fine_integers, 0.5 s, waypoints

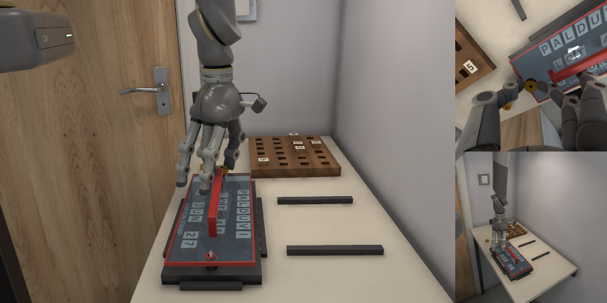R 431 69 68, 0 0 -100, -71 -71 0, 23, tips 0 -25 176, 30 96 176, 0 21 178, -30 94 176. Camera 347 -590 354, 13 92 -36, 99 -16 -4
43077,6945,6760,29021,-12009,22,2290,0,-2490,17568,3034,9578,17628,0,2129,17795,-3034,9434,17616

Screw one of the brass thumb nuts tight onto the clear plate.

43003,7195,6540,23602,-20707,1,723,0,-1974,17409,3034,9578,17528,0,1380,17576,-3034,9534,17616
